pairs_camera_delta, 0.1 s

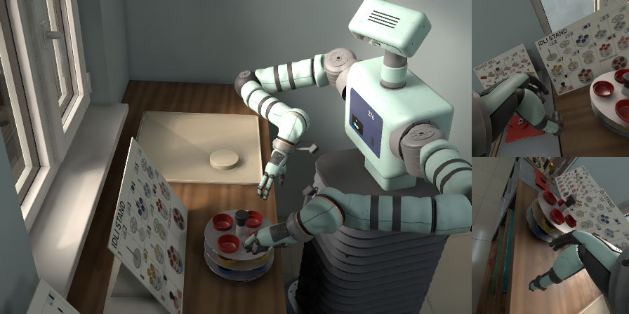R 108 94 1531, -5 81 58, -63 43 -65, 76, tips 12 -5 104, 18 83 105, 3 84 105. L 61 205 1161, -16 56 81, 96 -11 26, 26, tips 13 -13 91, 13 -66 92, 6 -37 63. Base. Camera 1070, 5 -81 -58

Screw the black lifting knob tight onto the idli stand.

done
